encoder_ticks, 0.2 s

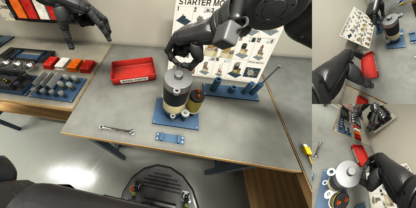R joints 106 35 -73 113 89 -66 21, 440 5 1018, 5 10 -99, 48 87 11, 4, tips 17 33 106, 19 58 108, 6 45 63, -10 41 57, -22 41 51. L joints 106 66 -63 101 111 -86 -14, 458 277 1064, 0 -1 -100, -57 82 -1, 94, tips 15 8 124, 24 -101 125, 6 -102 125, -10 -41 66, -21 -39 59. Torso joints 195. Base. Camera 140 15 1265, 53 12 -84, 17 -98 -2
3250,2446,1215,3336,3065,1300,2285,4,17,33,106,19,58,108,6,45,63,-10,41,57,-22,41,51,3249,2802,1330,3199,3307,1072,1888,94,15,8,124,24,-101,125,6,-102,125,-10,-41,66,-21,-39,59,195,0,0,2048

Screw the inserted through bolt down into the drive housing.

3185,2412,1276,3211,3267,1257,1885,9,17,30,106,19,61,108,6,44,63,-10,42,56,-21,41,52,3249,2802,1330,3199,3307,1071,1888,94,15,8,124,24,-101,125,6,-102,125,-10,-41,66,-21,-40,59,195,0,0,2048
